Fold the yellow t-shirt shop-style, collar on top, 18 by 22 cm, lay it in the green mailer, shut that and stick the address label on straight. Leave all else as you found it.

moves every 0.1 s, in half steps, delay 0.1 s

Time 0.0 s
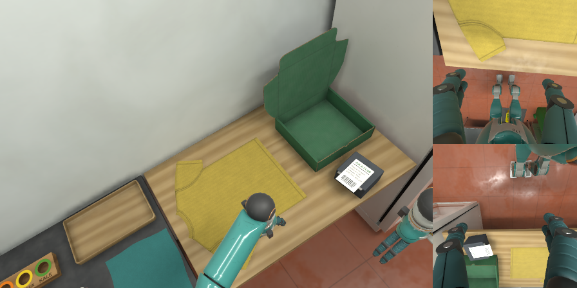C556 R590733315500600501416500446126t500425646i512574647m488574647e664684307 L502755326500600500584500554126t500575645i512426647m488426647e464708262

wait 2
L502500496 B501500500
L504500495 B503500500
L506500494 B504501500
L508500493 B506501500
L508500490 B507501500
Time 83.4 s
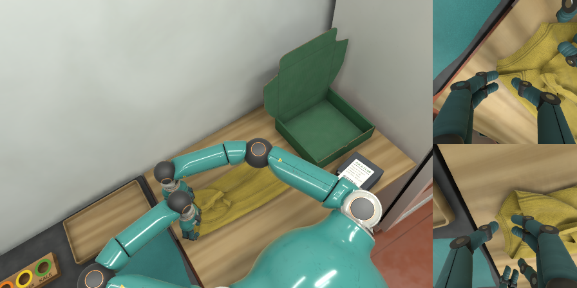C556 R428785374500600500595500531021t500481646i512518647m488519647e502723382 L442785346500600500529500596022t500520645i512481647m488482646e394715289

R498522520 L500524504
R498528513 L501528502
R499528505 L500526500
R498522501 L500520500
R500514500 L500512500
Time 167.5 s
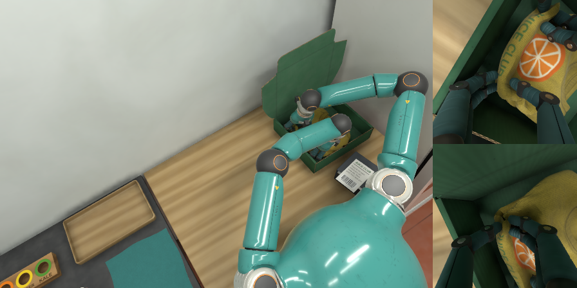C556 R543789450487597520597509523012t500485644i512514646m488514646e621711424 L559790420482596520548491587018t500516644i512481646m488481646e511714366

Rt500498501
Lt500501500
Lt500501501i500500501
Rt500499501i500501501 Lt500502501m500500501
hold
Rm500501501
hold
R500498500 L500498500
L499496498498500501500
R499494498499500498500 L499494498
R499492498 L499492498
R496488498 L498490497
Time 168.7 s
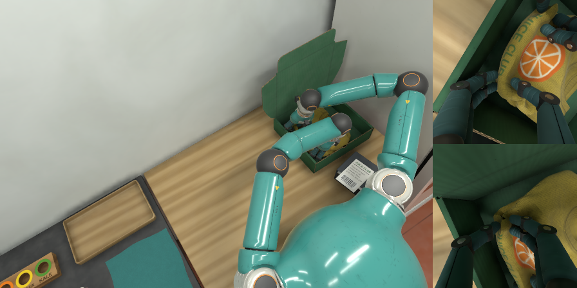C556 R543788449487597520597508523014t500484645i512515646m488515647e621711424 L559789420481596519549492587020t500518645i512481647m488481647e511714366

R495486496 L496486498
R495486496 L495484496
R493486497t500496500i500504500m500504500 L492484495
R492484495501500497500 L492484495499498498500
R491482494502500496500 L491484494501498497500t500503500i500499500m500499500
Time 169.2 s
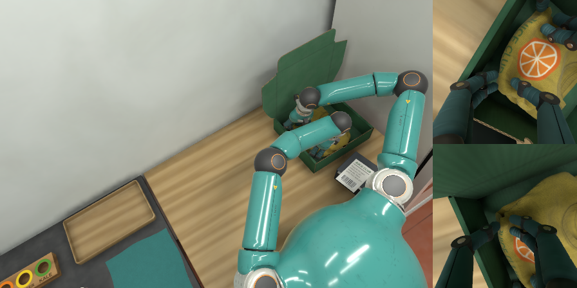C556 R541784449487597520597508523018t500482645i512517646m488517647e619710424 L558785419481596519548492587020t500518645i512481647m488481647e509711365

R490482495502500496500 L490482495
R490480495502500496500 L490480495
R490478492502500496500 L490476492501500497500i500498500
R492476491505500497500 L490474492502500496500
R493472492505500497500 L490472492i500499500
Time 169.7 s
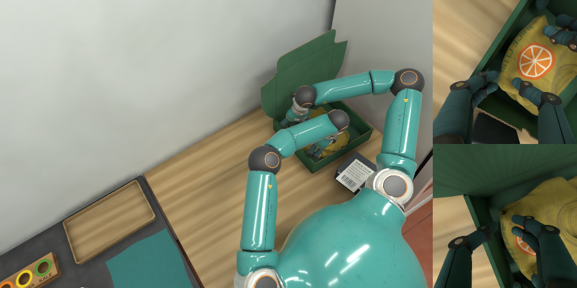C556 R539779447491597522597504523022t500480645i512519647m488519647e616707424 L555779417483597520548490587024t500521645i512480646m488480647e503706364

R493470492505500497500e490480495 L493470492501502497500
R495468491507500496500 L495468491505500497500
R497464490509498495500 L497464490508500498500
R499460491510498497500 L498458492510500497500e488462484
R500458493511498498500 L499458491510500497500
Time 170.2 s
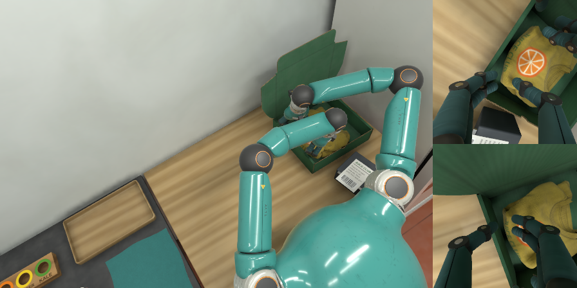C556 R537770445494596529597499524022t500480645i512519647m488519647e614702423 L554770415486596524548485587024t500521645i512480646m488480647e499698361

R500460493511500498500 L499458491511500498500
R500464493511500498500 L500462493511500498500e485482490
R500474496508500498500 L501472495e485496498
R501482497 L501484497503498498500e489502502
R500492500502500499500 L500494500e494502501
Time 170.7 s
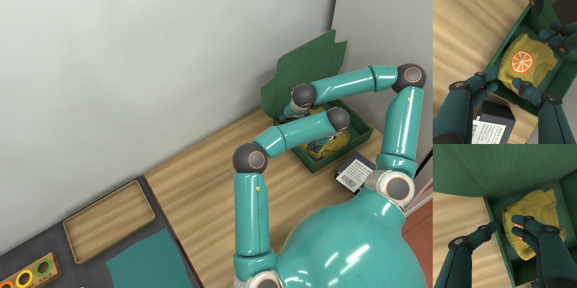C556 R537760443495593537597495524022t500480645i512519647m488519647e614699422 L554761413488594532547477585024t500521645i512480646m488480647e495694359

L500498500500500500500
L500500500
hold
Rt500496500i500504500m500504500
R499500498 L499498498
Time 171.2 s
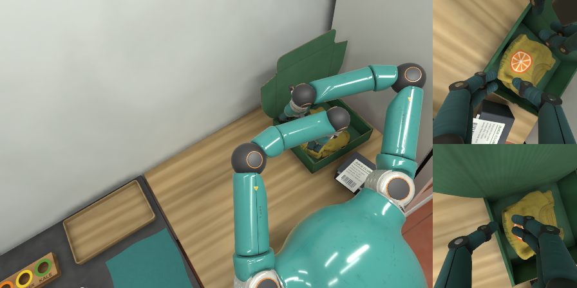C556 R537760443496593537597495524024t500479645i512520647m488520647e614699422 L554760413488594533547476585024t500521645i512480646m488480647e495694359

R499500498497498499500i500503500 L495496496500502500500
R499500498 L492492491499504498500
R498502497497496499500 L487490487499504498500
R497504495496496498500 L480488482498506497500
R497504495493496497500 L475486478496508498500
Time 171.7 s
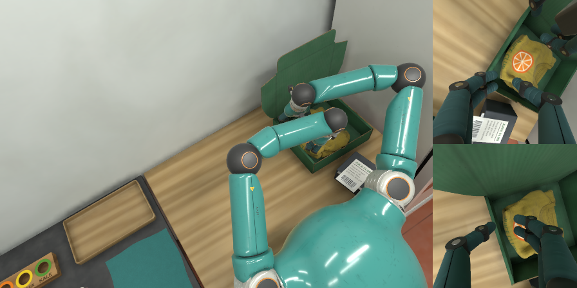C556 R537760442496594535596495527030t500476645i512523647m488523647e614699422 L551758410490594532549476584024t500521645i512480646m488480647e490692358

R497506495493496497500 L469486476496506498500
R499506494495494499500 L467488473498506497500
R499506494495494499500 L465488472498508497500
R498508492493496497500 L459488471496508498500
R498508492493496497500 L456488470496506498500
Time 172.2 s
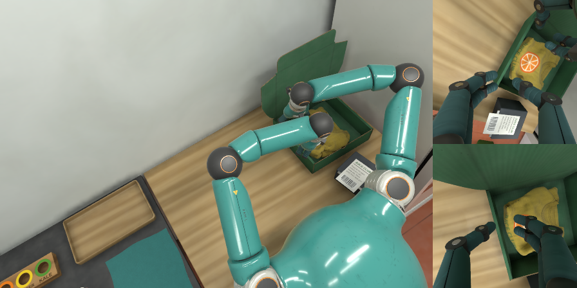C556 R536762440496596529595494531030t500476645i512523647m488523647e613700422 L542755403495595530554477581024t500521645i512480646m488480647e477690354

R498508492493496497500 L454488470496506498500
R499510491492494498500 L451488469498508497500
R498512489490492499500 L443490464500510496500
R498512489489492497500 L435490462500512496500
R497512488489494497500 L428490459500512496500e421502447
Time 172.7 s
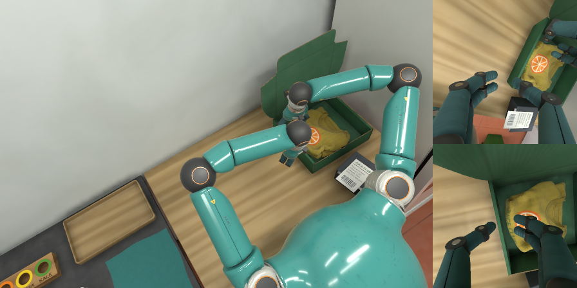C556 R536765438497598521593495537030t500476645i512523647m488523647e612701423 L527751394501595530560476576024t500521645i512480646m488480647e458690345

R497514488489494497500 L424492455500512496500
R499516487489492497500 L419490451500512496500
R498518489489492497500 L415490453500512496500
R498518489487492498500 L413492452498510497500
R499518491489492497500 L415494453498510497500
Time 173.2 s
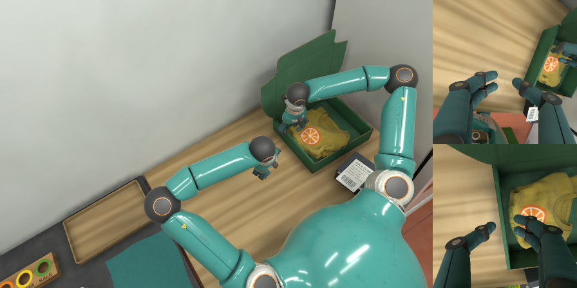C556 R535769434498599510590497544030t500476645i512523647m488523647e611703424 L505749381509595529567472569024t500521645i512480646m488480647e435694326

R501518495490494499500 L418494454501512497500e440522405
R501518497493496500500 L418494454502510496500
R501518497495496499500 L419494455504508495500
R501518497 L419496455505508497500
R499518498497498499500e496500500 L419496455505508497500
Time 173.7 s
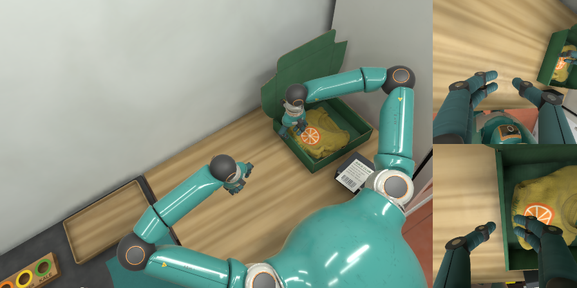C556 R535774433499600504588499548030t500476645i512523647m488523647e610705426 L483747369516594531572467562024t500521645i512480646m488480647e421702298

R502518499497498499500 L419494455507508496500
R502518499497498499500 L415494456507510496500
R499518498497498499500 L416496458507510496500
R500520500 L418498458505508497500
R500518500497500499500 L423498462506506499500
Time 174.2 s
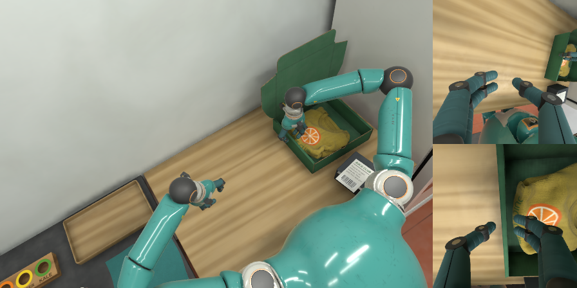C556 R535779433499600501587500550030t500476645i512523647m488523647e609706426 L461746358523591536575460553024t500521645i512480646m488480647e420711269

R500516500497500499500 L435498467506506499500
R500510500 L453498477503506498500
R500506500499498498500 L471500487
L487500494
R500502500500500500500
